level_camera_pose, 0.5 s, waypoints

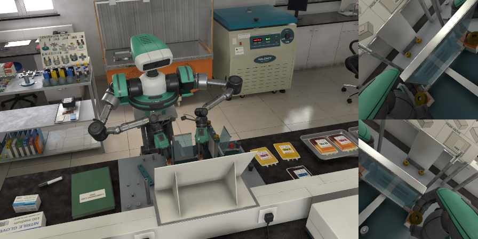R -112 1103 1408, 11 99 4, 29 0 -96, 24, tips 14 28 124, 24 67 125, 6 67 125, -9 40 63, -21 39 56. L 69 1102 1446, 1 100 9, 5 -9 99, 24, tips 16 -28 124, 24 -66 125, 6 -66 125, -10 -40 63, -21 -40 57. Base. Camera 1187, -2 52 85, 100 4 0
R472776602511599504529500404024t500500500i500500500m500500500r500500500l500500500 L517776611501600509505491599024t500500500i500500500m500500500r500500500l500500500 B500500500

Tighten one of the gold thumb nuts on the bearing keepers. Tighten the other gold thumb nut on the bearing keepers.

R472776602506599511588500452022t502504499i500500501m500499500r499500503l500500503 L517775611494600507434491574021t499495499m500501500r500500503l500501503
